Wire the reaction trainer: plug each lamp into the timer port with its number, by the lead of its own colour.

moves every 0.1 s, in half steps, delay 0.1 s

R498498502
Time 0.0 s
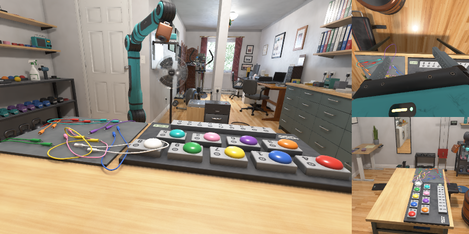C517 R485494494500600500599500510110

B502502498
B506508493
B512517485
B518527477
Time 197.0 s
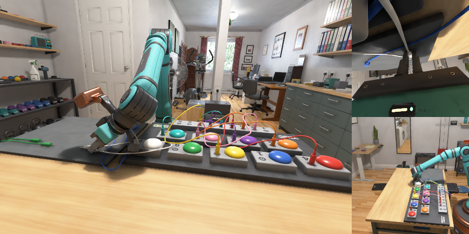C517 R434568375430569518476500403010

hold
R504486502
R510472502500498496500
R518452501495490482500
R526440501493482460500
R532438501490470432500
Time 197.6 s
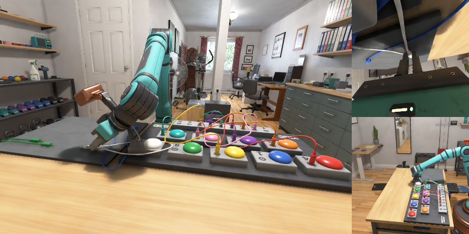C517 R436564375433573515478501402010

R536438501489460412500
R538446499493454398500
R540448499499452392500
R544454497509452390500
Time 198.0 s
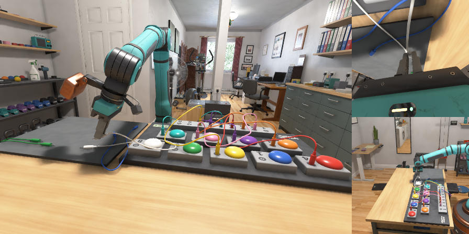C517 R442554375475597501501502400010

R546456497515452391500
R552458496525452391500
R556462498529452397500
R564476498531458413500
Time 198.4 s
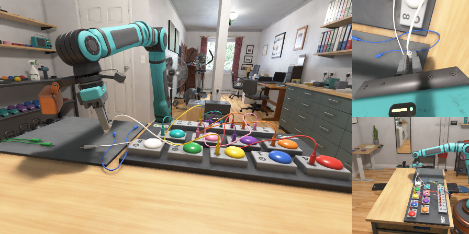C517 R450547374534593512530501405010

R568496500526468435500
R556514500519482461500
R536526503
R516522502504498494500
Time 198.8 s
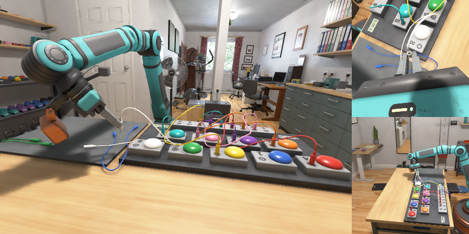C517 R460547374561573532547500412010

hold
hold
hold
hold
hold
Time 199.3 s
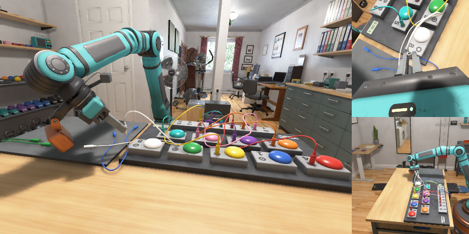C517 R461550374561572533547500412010

hold
R514500498
R528504493502500498500
R544508489
R548510487502500496500
R538512489
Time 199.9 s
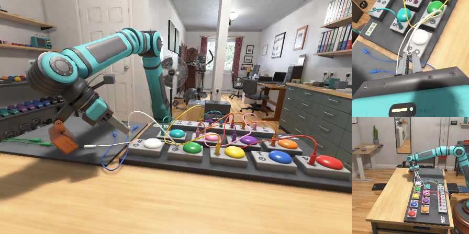C517 R466551372562571533547500412010

R524516493
R510516498
R502514502
R500512502
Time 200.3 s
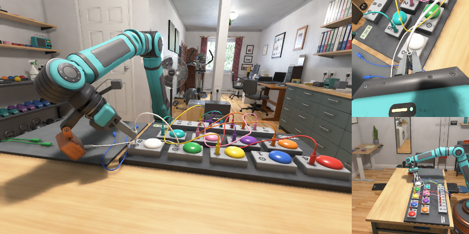C517 R470554371563570534547500412010

R500512502
R500508502
hold
hold
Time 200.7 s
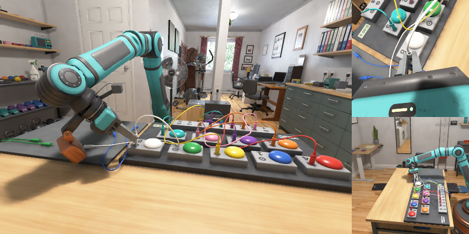C517 R470556371563570534547500412010

R500508502
R500514502
R500520502
R500522502
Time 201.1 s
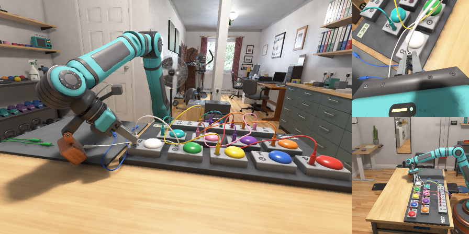C517 R470557371563570534547500412010

R502524502
R502526502
hold
hold
